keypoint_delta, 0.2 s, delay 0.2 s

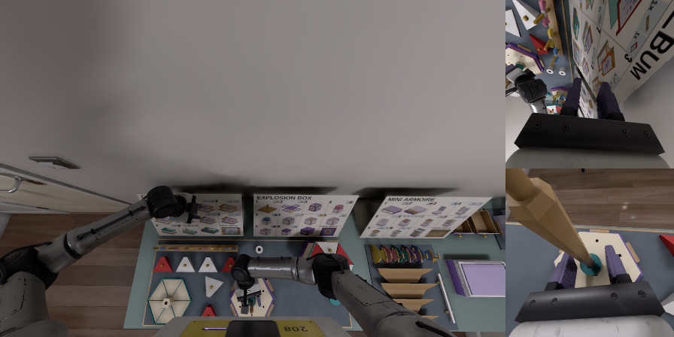R -5 901 -233, 20 57 -79, -97 0 -25, 48. L -216 715 103, 30 95 -3, 9 0 100, 28. Base. Head 0 69. Camera 995, 0 93 36, 100 0 0

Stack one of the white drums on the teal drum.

R545490561440501471427501518 L500500500 B500500500
